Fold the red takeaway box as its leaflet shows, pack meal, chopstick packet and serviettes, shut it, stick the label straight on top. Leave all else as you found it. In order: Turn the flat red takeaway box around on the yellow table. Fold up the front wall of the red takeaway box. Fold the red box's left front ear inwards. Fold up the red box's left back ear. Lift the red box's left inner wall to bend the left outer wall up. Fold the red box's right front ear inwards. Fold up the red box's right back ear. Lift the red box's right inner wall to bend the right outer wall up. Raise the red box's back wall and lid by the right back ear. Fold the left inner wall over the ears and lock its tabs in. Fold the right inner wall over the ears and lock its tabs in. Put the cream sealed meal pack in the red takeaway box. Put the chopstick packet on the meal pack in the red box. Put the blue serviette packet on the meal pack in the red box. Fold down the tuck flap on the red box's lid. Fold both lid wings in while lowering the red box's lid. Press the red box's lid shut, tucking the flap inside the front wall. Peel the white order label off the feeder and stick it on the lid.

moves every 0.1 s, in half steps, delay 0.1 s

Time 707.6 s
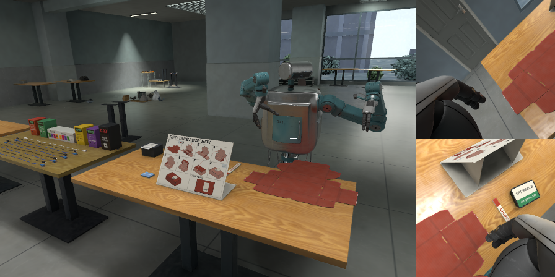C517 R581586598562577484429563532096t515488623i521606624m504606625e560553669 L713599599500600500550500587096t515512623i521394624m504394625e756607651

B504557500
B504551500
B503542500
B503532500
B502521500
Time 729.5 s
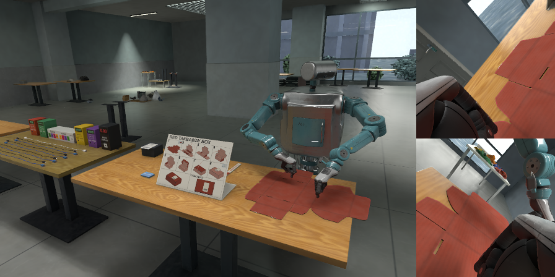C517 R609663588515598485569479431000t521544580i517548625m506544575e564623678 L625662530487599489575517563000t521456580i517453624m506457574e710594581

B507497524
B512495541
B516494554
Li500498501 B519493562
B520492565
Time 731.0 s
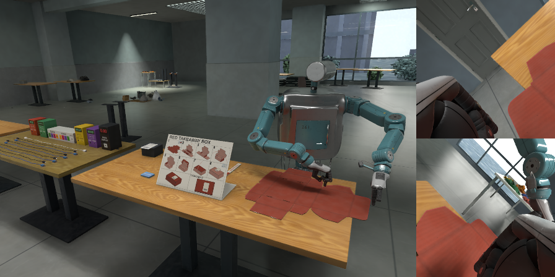C517 R644663559519598492590479461000t521544580i517548625m506544575e569623627 L678662511492599485548517586000t521456580i518453624m506457574e740594589

R498500499 L482498545501512498500
R488500493500506500500 L472498571503518495500
R475498481498512499500 L462498589505524495500
R455498466495522497500 L457498603507528494500e522486505
R437500451495532495500 L456498607507528494500e515484503
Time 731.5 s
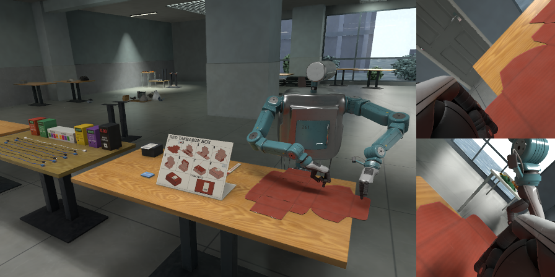C517 R640663556519598490587478456000t521544580i517548625m506544575e567623628 L672662527493599489561513578000t521456580i518453624m506457574e746593590

R427500443495538495500 L458498607507528494500
R424500440495538495500 L456500607509528494500
R424498440493538496500 L455498605509528494500
R422498440493540496500 L455498605507528494500
R422498440493540496500 L455498605507530494500e482492492
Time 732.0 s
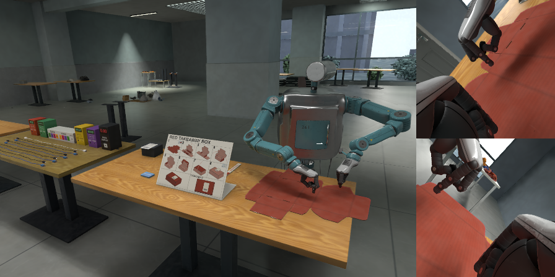C517 R620662541518596478566471431000t521544580i517548625m506544575e563623631 L660661556497600496579505561000t521456580i518453624m506457574e748590591

R424498440493540496500 L456498607506530492500e473490490
R424498440493540496500 L457498605506530492500e466492487
R426498440493538496500 L458500607506530490500e458496487
R426502440493538496500 L456500607506530490500e447496486
R431504442493536496500 L454496608504530491500
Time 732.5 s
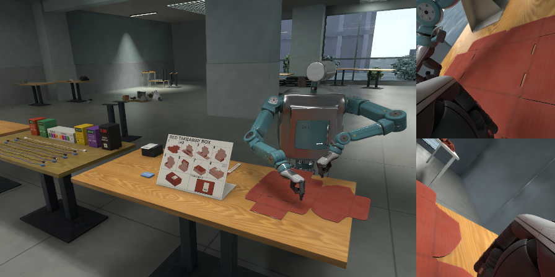C517 R600662524513594467536465414000t521544580i517548625m506544575e564623630 L649661584504600501593496537000t521456580i518453624m506457574e740589588

R447518457495528497500 L455498605504530491500
R464532471496518499500 L452498602504530491500
R482542486498510500500 L445500595504528491500
R493544496 L434502586503528493500e402498501
R500538500 L426504577501528496500
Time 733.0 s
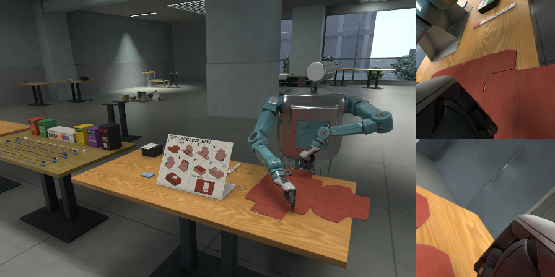C517 R589669516509592462519461410000t521544580i517548625m506544575e569623626 L636661611512599501599487511000t521456580i518453624m506457574e721590586

R502528500 L422504570499528496500
R502516500 L418504569499528496500e408534526
R500510500 L419506567501528496500e418562536
L431514557501524498500e436574542
Ri500499500 L445524546500518500500e452570542
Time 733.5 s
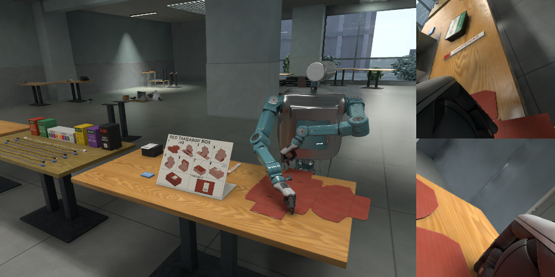C517 R589674516508592462519461410000t521544580i517548625m506544575e572624625 L615662630517599498597483486000t521456580i518453624m506457574e696596591

L467536526500510500500e473564535
L486542511500504500500e494558526
L497538503e505546519
L500528500e508534515
L500520498e507526511
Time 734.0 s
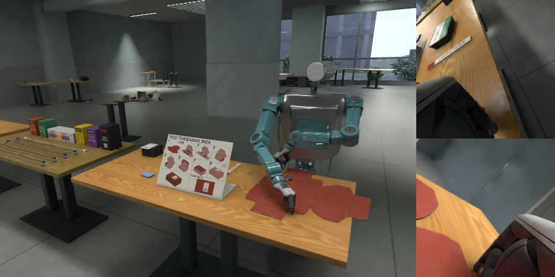C517 R589674516508592462519461410000t521544580i517547624m506544575e572624625 L609671635517598497596483479000t521456580i518453624m506457574e689612600

Ri500501500 L500514498e506520509
Le503512505
hold
Ri500502501 Li499499500
hold
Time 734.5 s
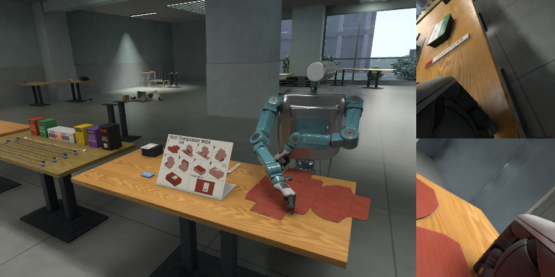C517 R589674516508592462519461410000t521544580i518547624m506544575e572624625 L609673635517599497596483479000t521456580i518453624m506457574e690616602

Ri499503501
R499502504i499502500 L501500496
R497502507 L502500491i500498501e507510503
R495502512i500499500 L503500485e511516504
R492502516i500499500 L506500482e515516503
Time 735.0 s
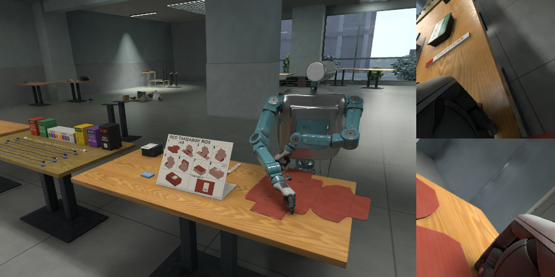C517 R589674517508592462519461410000t521544580i517551625m506544575e572624626 L610674633517599497596483479000t521456580i518454624m506457574e691617602

R490502517502500501500 L514500482e520514499
R485502514504500501500 L525500484i499499500e528516497
R476502512506500501500i500497499 L538500487500498498500e541522499
R468502514509500502500 L551502488e552530502
R463502517509498502500i501496499 L560500486500496498500i499497501e562530502
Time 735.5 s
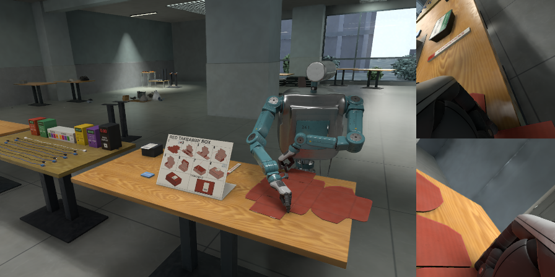C517 R585674521508593465519464409000t521544580i517551625m506544575e568625629 L616673629517598497596482480000t521456580i517454624m506457574e698621602

R464502521511498502500 L567500480i499497501e569518496
R463502525511500504500i501496499 L569502477500496498500e569504490
R465502527511500504500i500495498 L568502476500496498500
R469504532511498502500 L568502474500496498500
R470504536511498502500 L567502472500496498500
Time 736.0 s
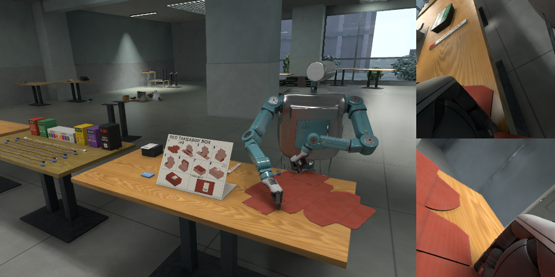C517 R576674527506596473521473406000t521544580i517548625m506544575e561623632 L634673624518598497597482484000t521456580i517452625m506457574e715625600

R472504539511500502500i501495498 L567502470500496498500
R473504543511500504500 L564502468501496498500
R476506547511500504500 L562502467501496498500
R479506548511498502500 L560502465500494498500
R480506552511498502500 L555502462500494498500
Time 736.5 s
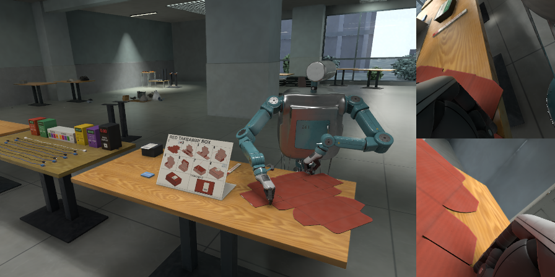C517 R569674538504598481521481404000t521544580i518546624m506544575e553622639 L651673616519598498597481487000t521456580i517452625m506457574e734622600

R480506556511500502500i500496499 L553502463500492498500
R479506560511500502500 L547502462500490498500
R478506565e460484549 L543502463500486500500
R479506569506500501500i500499500 L536502463500484500500
R484504572508500500500i500501500 L534502463500482500500
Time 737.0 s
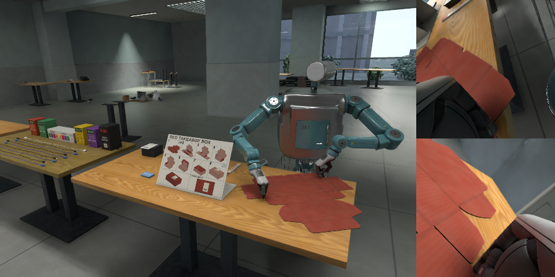C517 R563674553503599488522488403000t521544580i518545623m506544575e544619651 L664673606520598500598480497000t521456580i517452625m506457574e748618602

R486506571508500500500i500501500 L530502460500482500500
R486504569506498501500 L525502459500482500500
R487504567507498503500 L520502456500482500500
R487504567506500501500 L516502453500482502500
R485504565506500501500 L507502451500484502500i500499500e503490497
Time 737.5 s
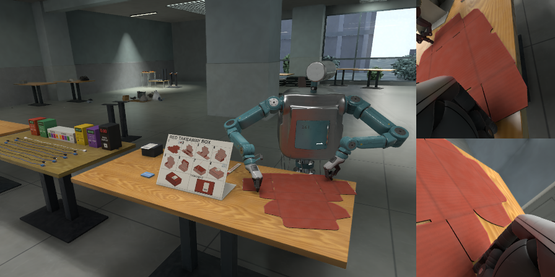C517 R559674571501600493523493403000t521544580i518546624m506544575e536613665 L671673596519598503597481513000t521456580i517452625m506457574e756616604

R481504566506500501500i499501500 L499502451498484500500e494492491
R480504564506500501500 L489502455498484500500
R481504560506500501500i499502500 L484500461499484502500
R485504551506500501500 L484500467500486502500i499497501
R487504542 L485500473500490500500
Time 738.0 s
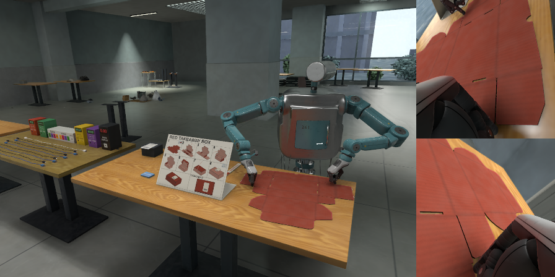C517 R555674588500600498522498403000t521544580i518546624m506544575e530603676 L669674584517598505595482527000t521456580i518455624m506457574e755615602

R490504535i499502501 L487500479498492500500
R490502529504500499500 L488500482498494500500i499497501
R488498517i499503501 L497498488500496500500i499496501
R487492507 L505492495500496500500
R490474500 L511478502i500498501
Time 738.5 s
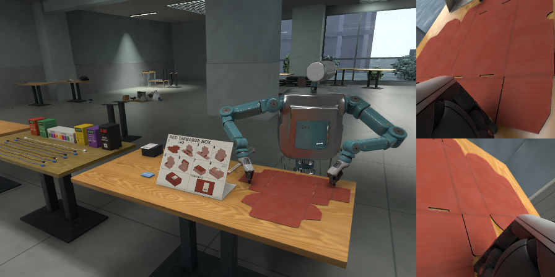C517 R552673595500600500522500402000t521544580i517548625m506544575e528595681 L667673580517598506593482533000t521456580i517453624m506457574e751615601

R500456500i499500500 L511462504
R519448502500496500500i500499500 L507446503i500499500
R544450504500494500500 L502438500
R572458508500492500500 L500446498
R591466511500490500500 L500462500i500502500
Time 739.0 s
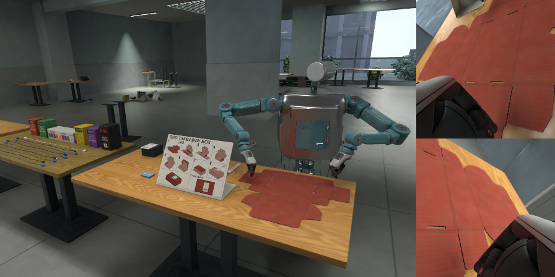C517 R557662596500600500525500403000t521544580i517548624m506544575e527589682 L669661580516598506593483534000t521456580i517452624m506457574e754611600

R595470512500488500500 L500480500
R591472511500488500500 L500494500
R570478508500492500500 Li500499500
R547484505
R521492503500498498500
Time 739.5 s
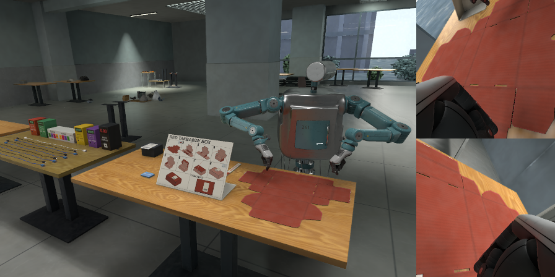C517 R579655598500600500533500406000t521544580i517548624m506544575e528594679 L669657580516598506593483534000t521456580i517453624m506457574e754609599

L500500500i500502500
R500502500
Li500501500
Li500498501 B500500499
R500500500 Li500498501 B497501490
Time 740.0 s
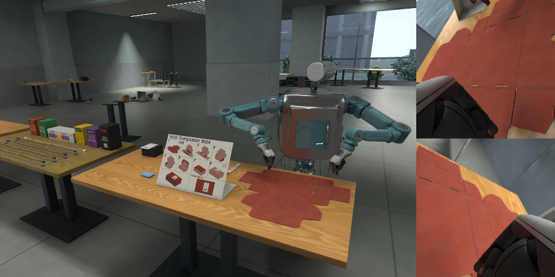C517 R581654599500600500534500406000t521544580i517548624m506544575e528596679 L669657580516598506593482533000t521456580i517454624m506457574e754609599

B493503475
B488505458
B484506445
B482507437
B482508435
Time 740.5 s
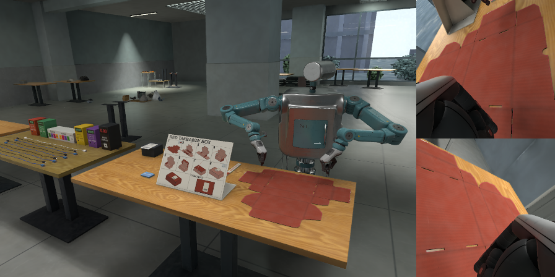C517 R571654617500600500520500402000t521544580i517548624m506544575e530596699 L656657586517598504596482520000t521456580i518452625m506457574e745609593

B483507439
B486506449
B490504463
B495502479
hold
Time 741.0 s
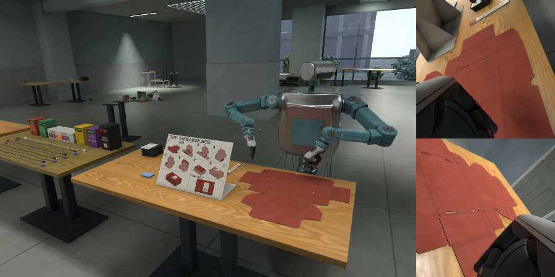C517 R564654643500600499501499400000t521544580i517548624m506544575e540595734 L641657597518598500598482501000t521456580i518452625m506457574e728609586

hold
hold
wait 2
Lt500500502i499497501
Lt499502518i498483504
Lt496519538i497463503
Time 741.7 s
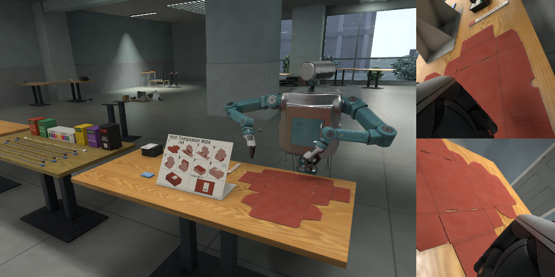C517 R563654643500600500501500400000t521544580i517548624m506544575e540596736 L640657597518598500598482501000t521456581i517451625m506457574e727609586

Lt495542540i498453499
Lt496552524i500464497
Lt498536507i501476496
Lt499518498i500486496
Lt499507498
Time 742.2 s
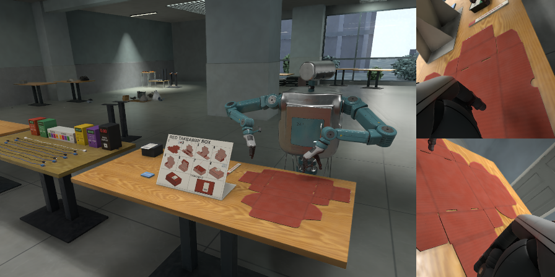C517 R563654643500600500501500400000t521544580i517548624m506544575e540596736 L640657597518598500598482501061t516505625i515403626m506457574e727609586

hold
Li500497499
Rt500500501i500502501
Rt499499513i499514504m500500508
Rt497485535i500528505m499509529
Rt495458542i501545501m498536546
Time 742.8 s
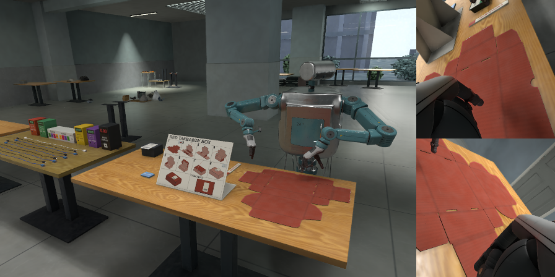C517 R563654643500600500501500400000t521545584i517551626m506543576e540596736 L640657597518598500598482501071t515512623i515396624m506457574e727609586

Rt495447528i503543497m498559539
Rt497462509i503527496m499553519
Rt499480498i503517496m500530503
Rt500492498
Rm500503500
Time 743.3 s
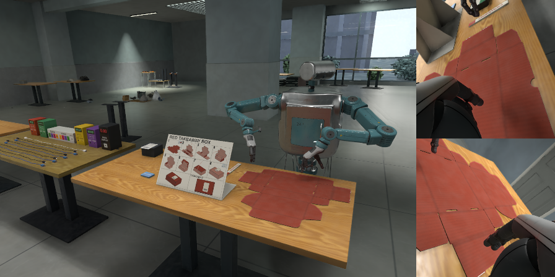C517 R563654643500600500501500400094t515492624i520598626m504603625e540596736 L640657597518598500598482501071t515512623i515396624m506457574e727609586

hold
R503500497500498500500 L506500499500500502500t500496501i500505501
R512500491500492500500 L523500492500498508500t500490501i500511501
R524502480500484500500 L546500485498494517500t500486501i500512501
R541502466500474500500 L574500476498492527500t500488498i500508498
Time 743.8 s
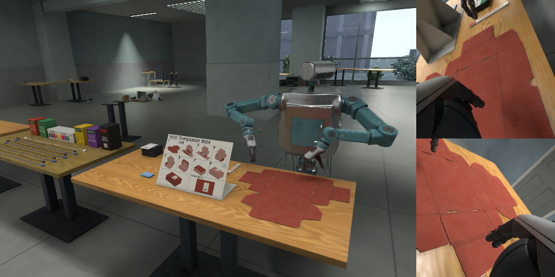C517 R564654642500600500503500400096t515488623i521606624m504606625e540597735 L642657596515599501599485501063t515508624i515402626m506457574e730609586

R553502455500466500500 L592502472498490533500t500489493i500509490
R560502451500462502500 L598508471498490533500t500488485i500511483
R560504451500460502500 L585522476499492529500t501489485i501510485
R560504451500460500500 L557546482499494521500t500493491i500502494
R560504449500460500500 L533562490501496512500t500495498i500503499m500500499
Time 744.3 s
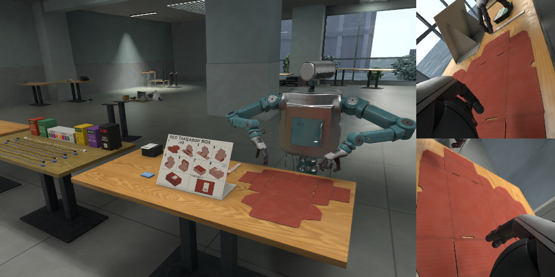C517 R578655631500600500533500406096t515488623i521606624m504606625e542611720 L663659589488599499599512509033t516486611i516421610m506457574e763602600

R560504449500460500500 L513558495t500501499i500500498m500499500
R560502449500460500500 L504542499t500499499i500501500
R560502449500462500500 L498520500t501494498i501506499m500500499
R560502451500462500500 L500506500t500501499i500500499m500501500
R560504451500460500500 L500500500t500501500i500499500
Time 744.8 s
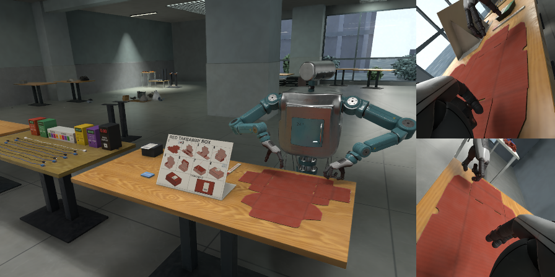C517 R594656618500600500565501424096t515488623i521606624m504606625e547620698 L667671588483599499598517511027t516482608i516424609m506456574e766604603

R556508452500462500500 Lt500501499i500499499m500500501
R550518459500468500500
R536534469500478500500
R521552483500488500500
R509562494
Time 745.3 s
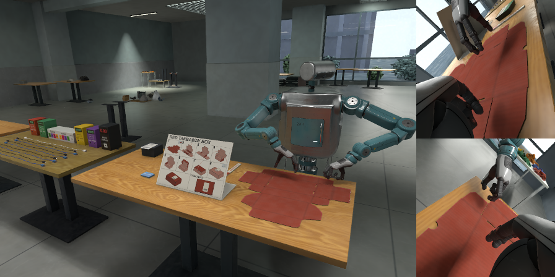C517 R607660606499600501585501447096t515488623i521606624m504606625e556622680 L667671588483599499598517511026t516481606i516425607m506457574e766604603

R502556500498498500500
R500542500
R500528500
R500520500
R498514500
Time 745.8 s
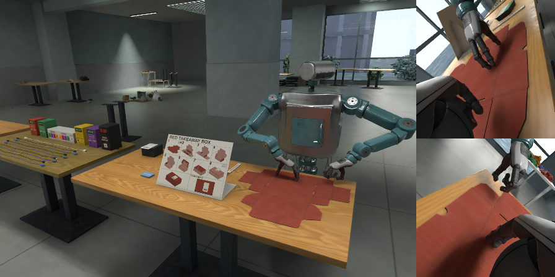C517 R609672605499600500586501449096t515488623i521606624m504606625e560627681 L667671588483599499598517511026t516481606i516425607m506457574e766604603

R499516502
R499514502
hold
Rm499502501
hold
hold
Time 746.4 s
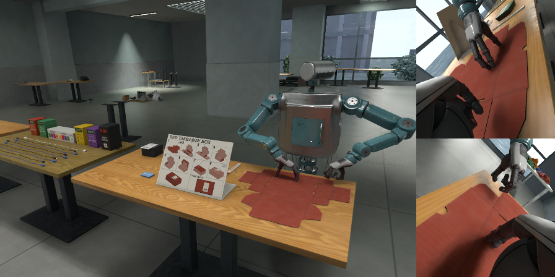C517 R609673605501600498586498449096t515487623i521606624m505606625e560627681 L667671588483599499598517511026t516481606i516425607m506457574e766604603

hold
Rm499502501 L499500496
Rt499501500
hold
Rm498503501
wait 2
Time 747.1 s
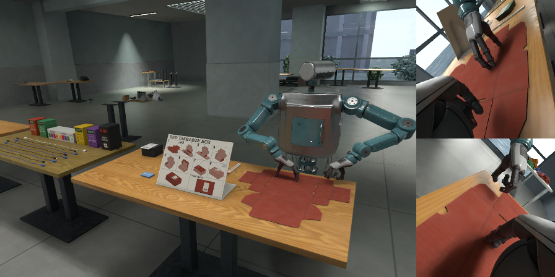C517 R609673605501600498586498449096t515488623i521606624m505606625e560627682 L667671588483599499598517511026t516481606i516425607m506457574e765604603

hold
Rt501499500
hold
hold
R498516500 L500506500
L498514500
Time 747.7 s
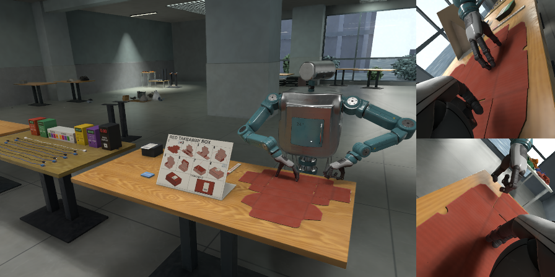C517 R609673605501600498586498450096t515488623i521606624m504607625e560627682 L667671588483599499598517511026t516481606i516425607m506457574e765604603

R499518502m498502501 L498522500
R499520502 L496526501
L492522502
L489514505
L489508505
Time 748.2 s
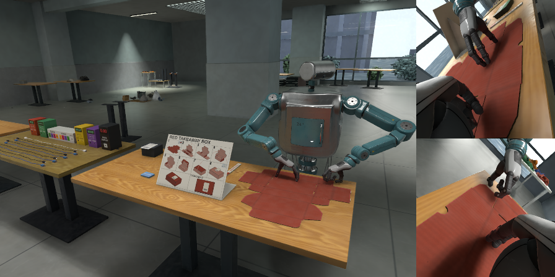C517 R609673605502600497586497450096t515487623i521606624m504606625e560628682 L666676589483599499598517511026t516481606i516425607m506457574e764607603

L488502503
L490496502
Rt500501500 L490492502
L488484503t502499500
L488478503
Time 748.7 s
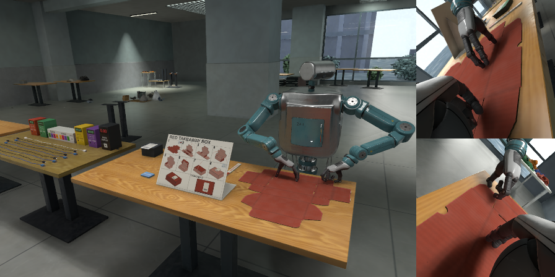C517 R609673605502600497586497450096t515487623i521606624m504606625e560628682 L664676590484599499598516511028t514483607i516425607m506457574e763609603

R500520502 L487472505t503497499
L485468508
L481464509
Rt501502500 L481466507t504496498
Rm499504501 L483474506
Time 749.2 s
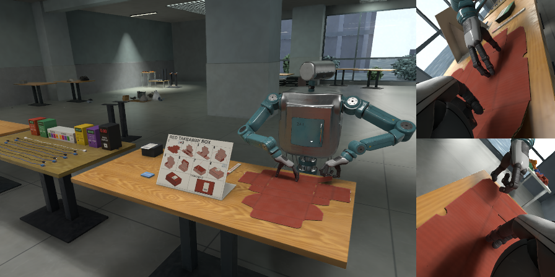C517 R609673605502600497586497449096t515487623i521606624m503606625e560628682 L662668591483599498598517511028t515483607i516425607m506457574e763607602

Rt501503500 L490486502
Rt501503501 L505504495
Rt501503501m500504500 L518518488
L521530487
Rt501503500 L520536489t498501501e507496504
